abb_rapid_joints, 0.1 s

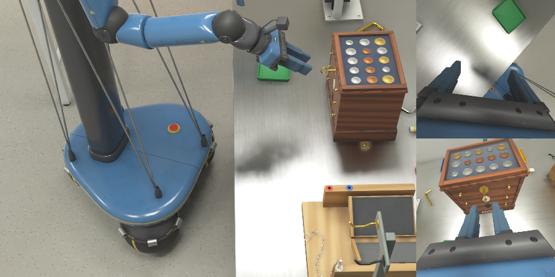R joints -1 5 104 18 -56 158, 632 -148 186, 77 27 -57, 34 -94 1, 28. L joints -1 -12 124 16 -94 147, 413 146 123, 29 -29 -91, -63 -78 5, 94. Torso joints 802. Camera 875 -1304 1330, -26 58 -77, 94 35 -6
T_ROB_R: MoveAbsJ [-1.0,4.7,103.9,18.3,-56.3,158.0], vmax, fine, tool0;
T_ROB_R: g_MoveTo 28.3;
T_ROB_L: MoveAbsJ [-1.2,-12.2,123.9,16.4,-93.8,146.6], vmax, fine, tool0;
T_ROB_L: g_MoveTo 94.0;
Set_torso [801.8];

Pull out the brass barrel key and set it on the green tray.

T_ROB_R: MoveAbsJ [-1.7,5.2,102.9,17.9,-54.6,159.0], vmax, fine, tool0;
T_ROB_L: MoveAbsJ [-1.2,-12.2,124.0,16.5,-93.8,146.7], vmax, fine, tool0;
